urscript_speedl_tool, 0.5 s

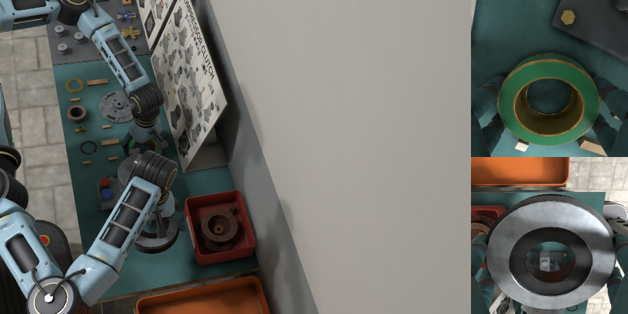R -10 1312 685, 0 100 0, -96 0 -27, 112, tips 19 -64 131, 19 66 130, -19 66 130, -19 -64 131. L -49 1536 1039, 0 100 0, -78 0 -63, 78, tips 20 47 131, 19 -48 131, -19 -48 131, -19 47 131. Base. Camera 1553, 11 82 55, 99 -13 0

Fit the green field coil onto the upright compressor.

speedl(in_tool([0.000, -0.001, 0.000, 0.00, 0.00, 0.00]), a=5) # right
rq_move(29) # right
set_thumb([0.000, 0.000, 0.000]) # right
set_index([0.000, 0.000, 0.000]) # right
set_middle([0.000, 0.000, 0.000]) # right
set_ring([0.000, 0.000, 0.000]) # right
speedl(in_tool([0.000, 0.000, -0.098, 0.00, 0.00, 0.00]), a=5) # left
rq_move(111) # left
set_thumb([0.000, 0.000, 0.000]) # left
set_index([0.000, 0.000, 0.000]) # left
set_middle([0.000, 0.000, 0.000]) # left
set_ring([0.000, 0.000, 0.000]) # left
set_base([0.000, 0.000, 0.000])
